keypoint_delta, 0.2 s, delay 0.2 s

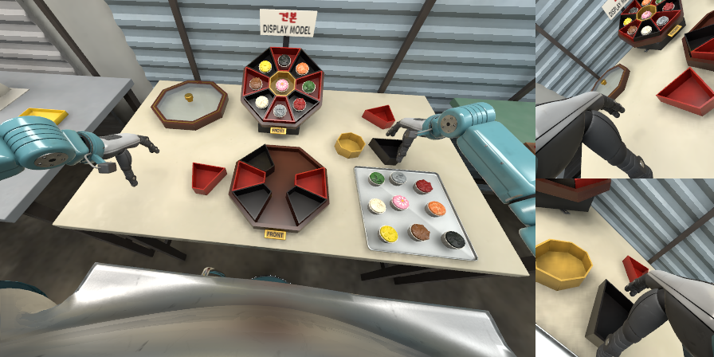R 436 476 441, 0 100 0, 10 0 100, 96, tips 15 -12 123, 21 105 124, 4 106 125. L -351 426 319, 0 100 0, -15 0 -99, 96, tips 15 12 123, 21 -105 124, 4 -105 125. Base. Head 6 57. Camera 528, 0 84 54, 100 0 0

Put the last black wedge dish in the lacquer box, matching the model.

R500520500502500522498500478t500512501i500491501m500486500 Lt500500500i500500500m500500500
